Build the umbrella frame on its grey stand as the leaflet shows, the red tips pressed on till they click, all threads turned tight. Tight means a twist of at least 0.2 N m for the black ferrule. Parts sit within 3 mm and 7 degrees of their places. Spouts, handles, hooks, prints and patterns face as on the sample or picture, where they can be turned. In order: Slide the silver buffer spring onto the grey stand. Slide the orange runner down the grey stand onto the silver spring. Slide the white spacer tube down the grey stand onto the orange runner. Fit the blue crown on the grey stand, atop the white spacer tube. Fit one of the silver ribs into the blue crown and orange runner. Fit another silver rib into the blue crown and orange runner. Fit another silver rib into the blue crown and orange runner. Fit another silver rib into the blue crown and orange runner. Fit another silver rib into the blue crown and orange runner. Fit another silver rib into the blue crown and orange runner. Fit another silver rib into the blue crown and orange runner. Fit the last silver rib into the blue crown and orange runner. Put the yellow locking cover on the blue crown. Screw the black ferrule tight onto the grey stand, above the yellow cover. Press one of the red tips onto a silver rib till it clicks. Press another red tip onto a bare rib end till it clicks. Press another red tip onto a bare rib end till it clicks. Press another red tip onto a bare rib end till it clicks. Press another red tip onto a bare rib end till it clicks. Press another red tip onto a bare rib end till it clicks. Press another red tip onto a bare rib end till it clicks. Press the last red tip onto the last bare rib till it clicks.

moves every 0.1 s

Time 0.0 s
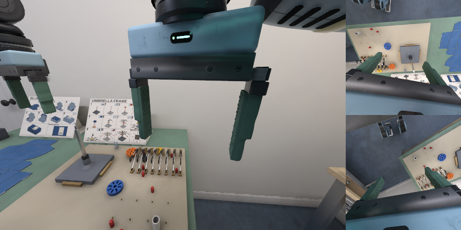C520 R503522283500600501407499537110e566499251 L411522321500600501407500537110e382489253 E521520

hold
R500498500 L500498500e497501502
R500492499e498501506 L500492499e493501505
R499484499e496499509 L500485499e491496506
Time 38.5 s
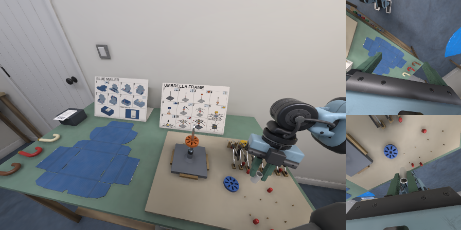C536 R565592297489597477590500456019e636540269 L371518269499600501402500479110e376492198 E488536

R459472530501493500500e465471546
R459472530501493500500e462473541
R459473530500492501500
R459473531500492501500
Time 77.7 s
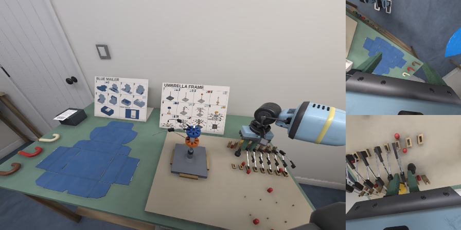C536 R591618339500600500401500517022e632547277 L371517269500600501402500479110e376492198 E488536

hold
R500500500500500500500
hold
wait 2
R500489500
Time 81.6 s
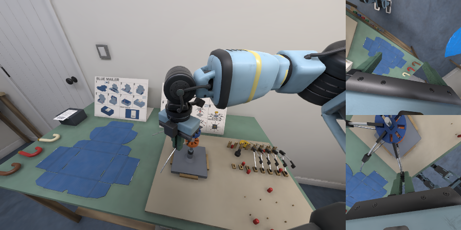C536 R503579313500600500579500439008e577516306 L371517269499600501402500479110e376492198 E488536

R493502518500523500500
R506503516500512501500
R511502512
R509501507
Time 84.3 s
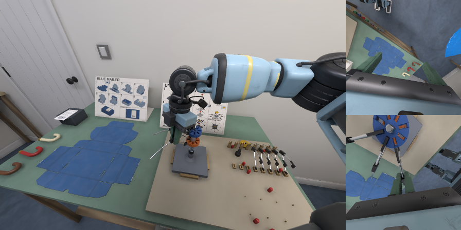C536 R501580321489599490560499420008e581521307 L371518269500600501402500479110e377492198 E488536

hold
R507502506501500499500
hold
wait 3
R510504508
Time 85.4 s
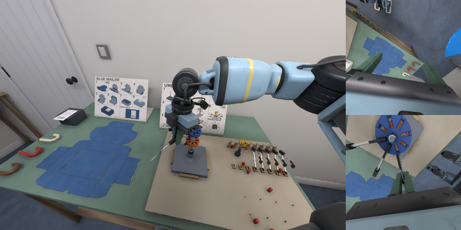C536 R503582322489599491561500421008e583523307 L371518269500600501402500479110e377492198 E488536

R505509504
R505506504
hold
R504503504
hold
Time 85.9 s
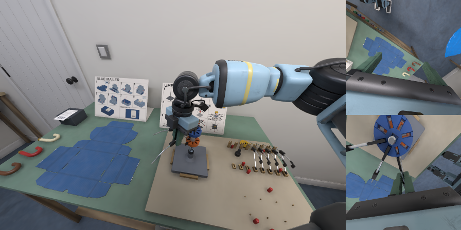C536 R503584323489599491561500421008e583524308 L371518269500600501402500479110e377492198 E488536

R504503503501501499514
hold
hold
R500500500
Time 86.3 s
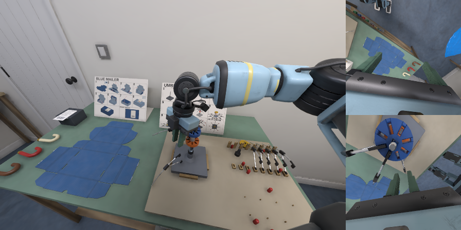C536 R504585323489599492560500420022e583524307 L371517269500600501402500479110e376492197 E488536

hold
hold
hold
hold
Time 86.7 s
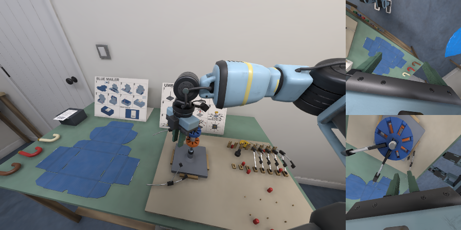C536 R504585323490599492560500420022e583524307 L371517269500600501402500479110e376492198 E488536

R504484502500497500500e503490496
R510470503501492500500
R522476505503479501500
R534491506504465502500
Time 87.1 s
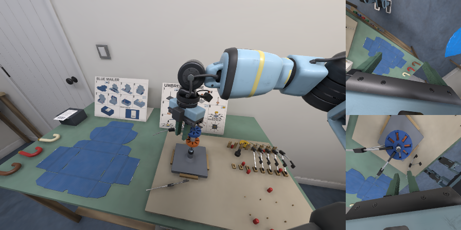C536 R507577324490599492568501427022e587520305 L371518269500600501402500479110e376492198 E488536

R539497507504459502500
R540499507504457502500
R539500507505457502500
R539500507505457502500e529509487
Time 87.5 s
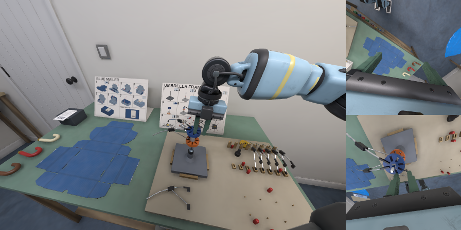C536 R526576327492599494599507488022e601526301 L371518269500600501402500479110e376492198 E488536

R539499507504457501500e527507486
R539500506504457501500e525509486
R538503506504457501500e525510485
R538505507503457501500e523510485
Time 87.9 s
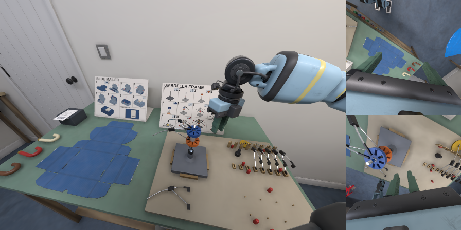C536 R541576330494600495590508544022e613530294 L371518269500600501402500479110e376492198 E488536

R537508507503457501500e522512485
R536511507503457500500e520512485
R535513506503457500500e518510485
R534515506503457500500
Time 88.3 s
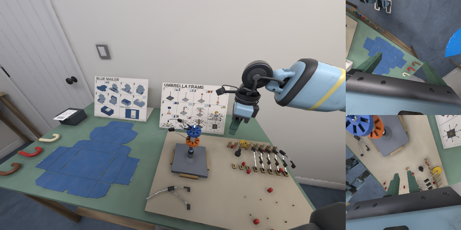C536 R560580332496600497537505593022e622534287 L371517269500600501402500479110e376492198 E488536

R534518506503457500500
R534519506502457500500
R534520506502457500500
R533520507502457500500
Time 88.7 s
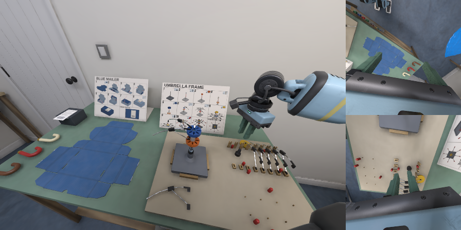C536 R575588335498600498473501596022e628540280 L371517269500600501402500479110e376492198 E488536

R533520507502457500500e511506486
R533521506502456499500e510504486
R533520506502457499500
R533520506501458499500
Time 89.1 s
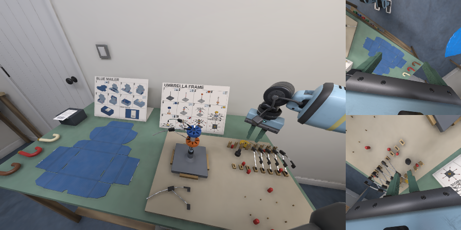C536 R590598338500600500420500560022e633543274 L371517269500600501402500479110e376492198 E488536

R529520505501462499500
R524519504501469499500
R514516503501481499500
R506513502501492499500
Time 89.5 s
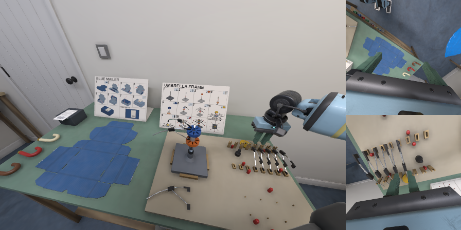C536 R600606339501600501402501519022e635546271 L371517269500600501402500479110e376492198 E488536

R501508500
hold
hold
hold
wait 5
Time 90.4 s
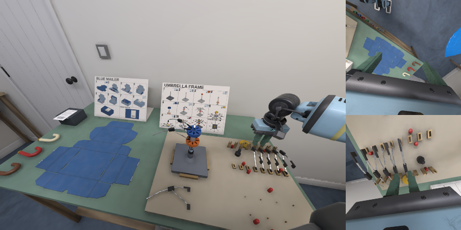C536 R601608339502600501401502517022e635546271 L371517269500600501402500479110e376492198 E488536

R495513497499499501500
R492526495498499502500
R494525496
R498515499
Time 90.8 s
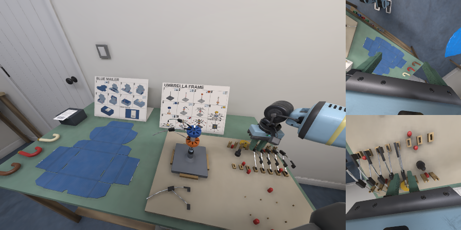C536 R598616338500600500401500516022e635548272 L371517269500600501402500479110e376492198 E488536

R500509500
R500506500
hold
hold
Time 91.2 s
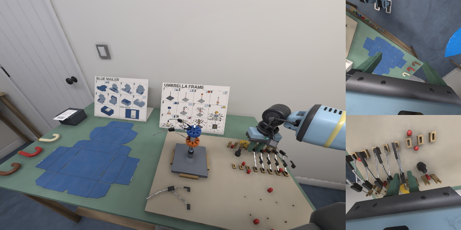C536 R598619338500600500401500516022e634549272 L371517269500600501402500479110e376492198 E488536

R501500500500500500478
hold
hold
hold
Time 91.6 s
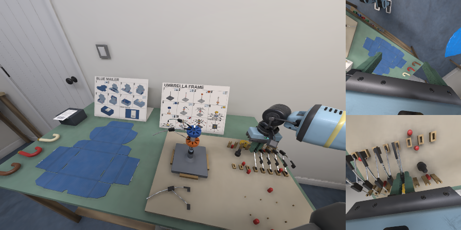C536 R598619338500600500401500516008e634549272 L371517269500600501402500479110e376492198 E488536

hold
hold
R500489499
R500479499
R500478500
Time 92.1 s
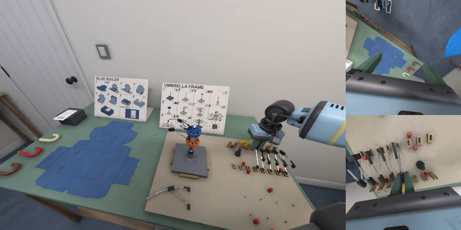C536 R598614338500600500401500516008e635548271 L371517269500600501402500479110e376492198 E488536

R500485500
R500493500
hold
hold
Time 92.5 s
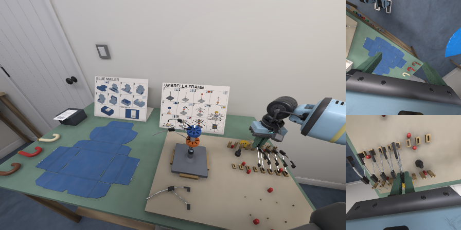C536 R598610337500600500401500516008e635547271 L371517269500600501402500479110e376492198 E488536

R484493506e493494512
R467486513
R454480518
R448478520
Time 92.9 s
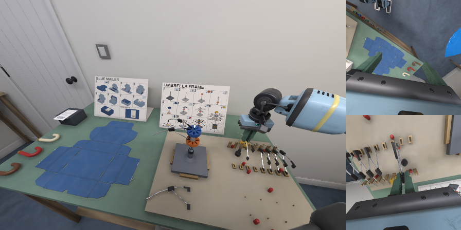C536 R583603344500600500401500516008e629544280 L371517269500600501402500479110e377492198 E488536

R445476521
R445476521500500500500
R444476521e459486534
R444477521e455485532
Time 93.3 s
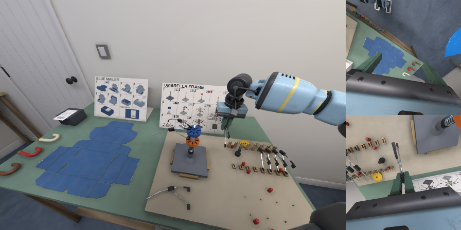C536 R559593353500600499401500516008e613540296 L371517269499600501402500479110e376492198 E488536

R444477521500500500500e452488529
R445477521e448487526
R446476521
R449479517
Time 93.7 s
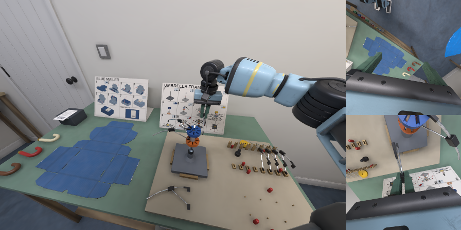C536 R535583363500600499401500516008e590534307 L371517269500600501402500479110e376492198 E488536

R461486503
R475493489
R489498483500500500500
R496500485
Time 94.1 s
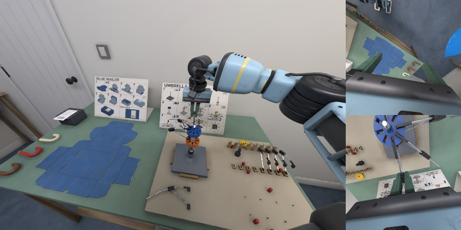C536 R525580360501600500401501516008e582532309 L371517269500600501402500479110e376492198 E488536

R499501491
hold
hold
hold
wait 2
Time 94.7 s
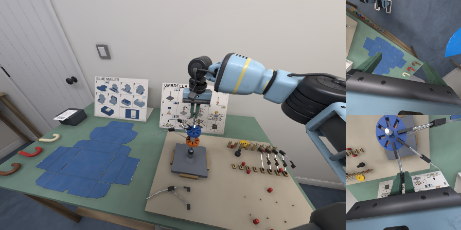C536 R524580357500600499401501516008e583532309 L371517269500600501402500479110e376492198 E488536

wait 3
R501503499500500499500
R502507498
R502508498500500499500
R501506500
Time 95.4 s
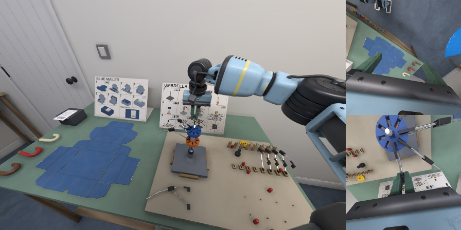C536 R525583357502600499401502516008e584533309 L371517269500600501402500479110e376492198 E488536

R500507500
R500508500
R500505500
hold
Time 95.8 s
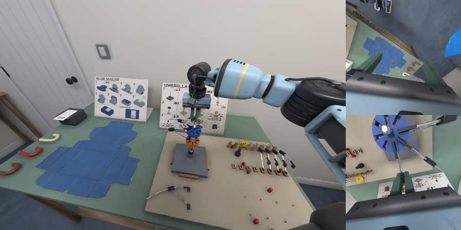C536 R525585357502600499401502516008e584534309 L371517269500600501402500479110e376492198 E488536

hold
R500500500500500500514
hold
hold
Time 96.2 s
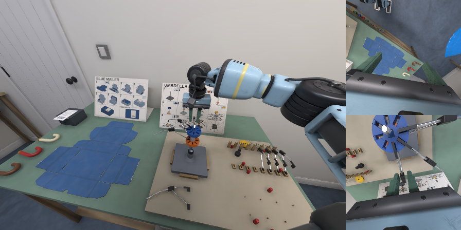C536 R525585357502600499401502516022e584534309 L371517269500600501402500479110e376492198 E488536

hold
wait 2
R500483500
R504468499
R525474494
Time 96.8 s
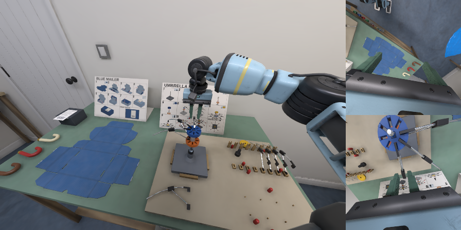C536 R525580357502600499401502516022e584531309 L371517269500600501402500479110e376492197 E488536

R550492488
R563500486e555501477
R563501485
R562500485
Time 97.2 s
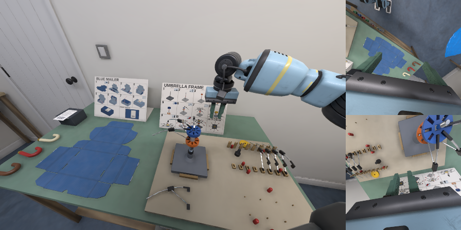C536 R547576351502600500401502516022e605531300 L371517269500600501402500479110e376492198 E488536

R561500485500500500500
R561505485
R560512486500500500500
R556523487500500501500
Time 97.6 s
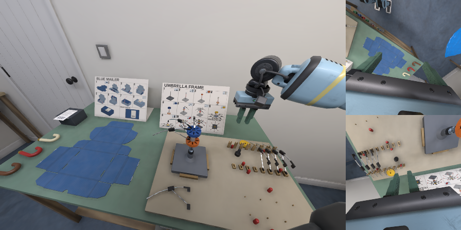C536 R577579344501600500401501516022e624537285 L371518269500600501402500479110e376492198 E488536

R552532488
R547540489
R541544490
R534542492
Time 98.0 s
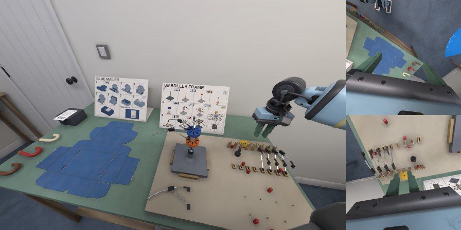C536 R598596338500600500401500516022e635544272 L371518269500600501402500479110e376492198 E488536

R528537494
R516527497
R506517499501500500500
R501508500
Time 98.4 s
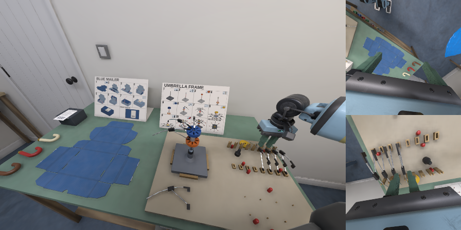C536 R606607337501600500401501516022e637547267 L371517269500600501402500479110e376492198 E488536

hold
hold
R500511501
R500522501500501501500e499500503
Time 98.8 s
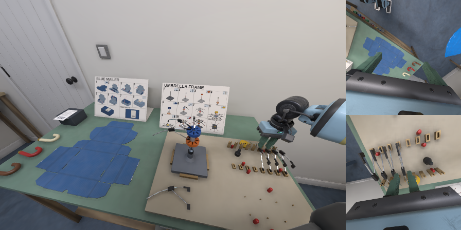C536 R606610337501600501401500516022e637547267 L371518269500600501402500479110e376492198 E488536

R501524500
R500519501
R500514500
R500508500
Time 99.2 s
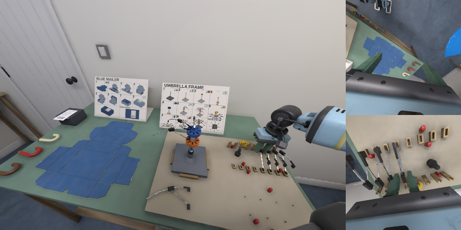C536 R606619337500600500401500517022e637548268 L371517269500600501402500479110e376492198 E488536

R500505500
R500506500
hold
R501506500499500500478
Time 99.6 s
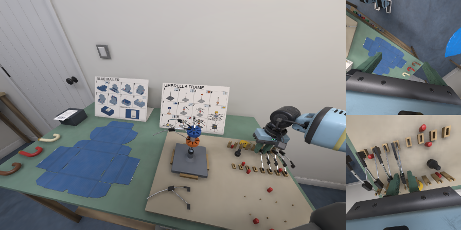C536 R606620337500600501401500517022e637548269 L371518269500600501402500479110e377492198 E488536

hold
R500506500500499501500
hold
hold
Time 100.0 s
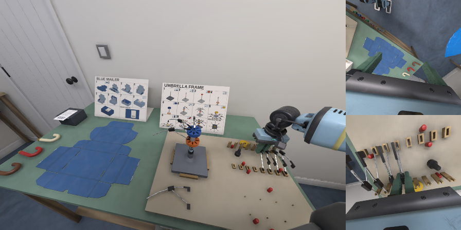C536 R606620337500600500401500516008e637548269 L371518269500600501402500479110e376492198 E488536

hold
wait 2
R501494499
R501484499
R501480500
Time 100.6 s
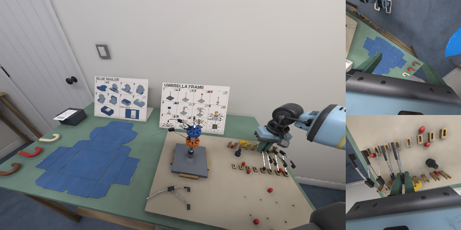C536 R606617336500600500401500516008e637548267 L371517269500600501402500479110e376492197 E488536

R500484499
R500492500
R500498501
hold
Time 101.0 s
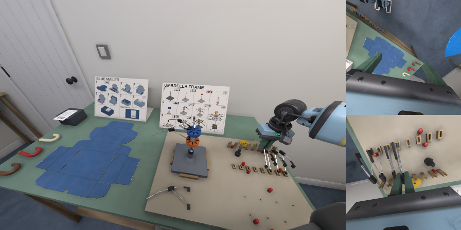C536 R606613337500600500401500516008e637547267 L371517269500600501402500479110e376492198 E488536

hold
R490493496500511500500
R479485492500523500500
R471478489500532500500
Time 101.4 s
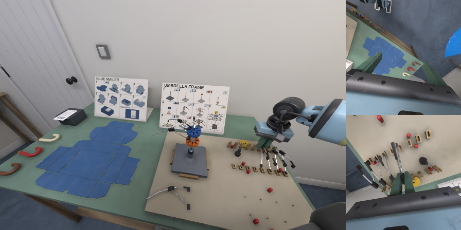C536 R602609335500600500406500533008e637547267 L371517269500600501402500479110e376492198 E488536

R465474486499538500500
R463473485499541500500
R463473486499541500500e494490511
R462473486499542500500e492487514
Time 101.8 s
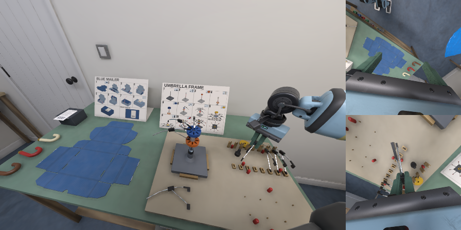C536 R584596329500600500447499585008e635544270 L371517269500600501402500479110e376492198 E488536

R463473486499542500500
R463474485499542500500
R462475485500542500500
R460479485500542500500
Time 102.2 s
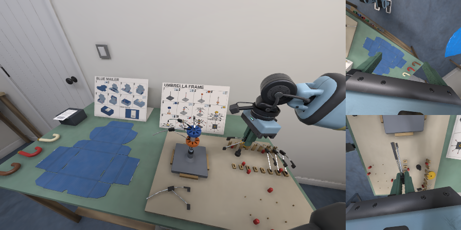C536 R569586323500600501500499600008e631539277 L371517269500600501402500479110e376492198 E488536

R459483485499542500500
R459488485499542500500e479486522
R459492484500541500500e477485520
R458496483500541500500e473484522
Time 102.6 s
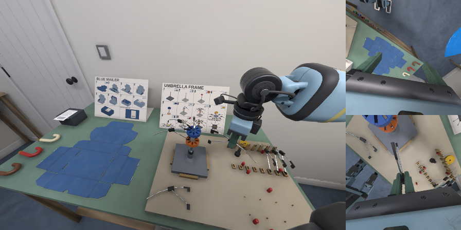C536 R551580317500600501558500581008e621533287 L371518269499600501402500479110e376492198 E488536

R456499483499542500500
R455498484500542500500
R455500483500542500500
R456500483500542500500e462483519
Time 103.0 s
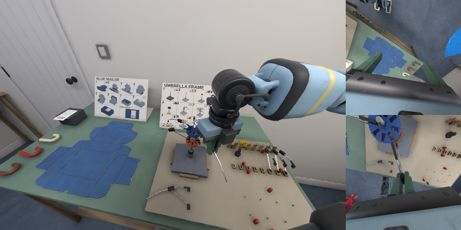C536 R528580308500600500597500523008e607527298 L371517269500600501402500479110e376492198 E488536

R457500485500540500500
R469501498500531500500
R483503512500519500500
R494503517500509501500
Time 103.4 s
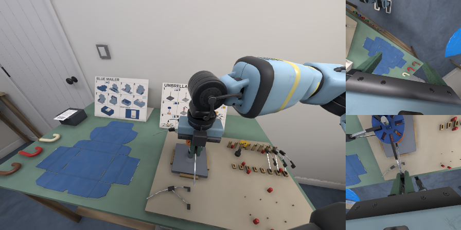C536 R517580309500600500599500484008e594522303 L371518269500600501402500479110e377492198 E488536

R501502516500503501500
R502501509
R501500503
hold
hold
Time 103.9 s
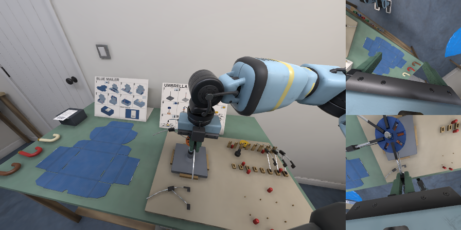C536 R517581312500600500599500483008e594523303 L371517269500600501402500479110e376492198 E488536

hold
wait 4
R498500493
R496499485
R496499485
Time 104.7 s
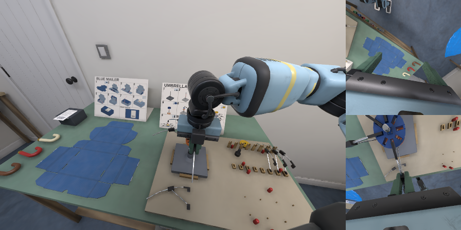C536 R517581310500600500599500483008e593523303 L371517269500600501402500479110e376492198 E488536

R498499489
R499500494
hold
hold
